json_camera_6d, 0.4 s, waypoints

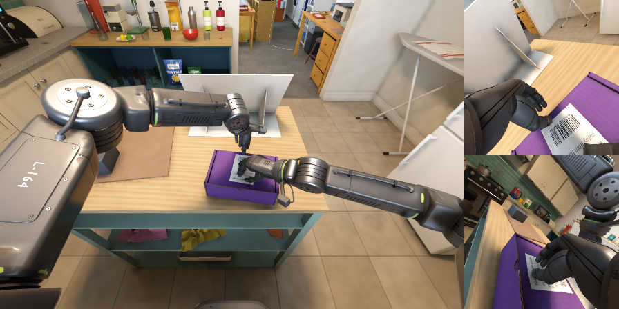R 38 69 566, -41 46 79, -71 -70 3, 11, tips 13 28 105, 18 52 105, 4 52 105, -11 52 102, -24 54 92. L 46 -22 639, 1 80 60, -29 57 -77, 16, tips 12 -25 105, 17 -54 105, 4 -54 105, -10 -54 102, -23 -56 92. Base. Head 0 47. Camera 1413, 0 -68 -73
{"right": {"position": [0.038, 0.069, 0.566], "rotation": [-0.566, 0.550, -0.614, -0.713, -0.700, 0.031], "gripper": 0.011, "thumb": [0.013, 0.028, 0.105], "index": [0.018, 0.052, 0.105], "middle": [0.004, 0.052, 0.105], "ring": [-0.011, 0.052, 0.102], "little": [-0.024, 0.054, 0.092]}, "left": {"position": [0.046, -0.022, 0.639], "rotation": [0.958, 0.163, -0.236, -0.287, 0.575, -0.766], "gripper": 0.016, "thumb": [0.012, -0.025, 0.105], "index": [0.017, -0.054, 0.105], "middle": [0.004, -0.054, 0.105], "ring": [-0.010, -0.054, 0.102], "little": [-0.023, -0.056, 0.092]}, "base": [0.000, 0.000, 0.000], "head": [0.001, 0.819]}

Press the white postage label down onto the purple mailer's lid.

{"right": {"position": [0.038, 0.071, 0.569], "rotation": [-0.566, 0.548, -0.615, -0.714, -0.700, 0.033], "gripper": 0.026, "thumb": [0.012, 0.014, 0.106], "index": [0.018, 0.052, 0.105], "middle": [0.004, 0.051, 0.105], "ring": [-0.011, 0.052, 0.102], "little": [-0.024, 0.054, 0.092]}, "left": {"position": [0.047, -0.024, 0.640], "rotation": [0.958, 0.163, -0.235, -0.286, 0.578, -0.764], "gripper": 0.017, "thumb": [0.012, -0.025, 0.105], "index": [0.017, -0.054, 0.105], "middle": [0.004, -0.054, 0.105], "ring": [-0.010, -0.054, 0.103], "little": [-0.023, -0.057, 0.092]}, "base": [0.000, 0.000, 0.000], "head": [0.000, 0.819]}
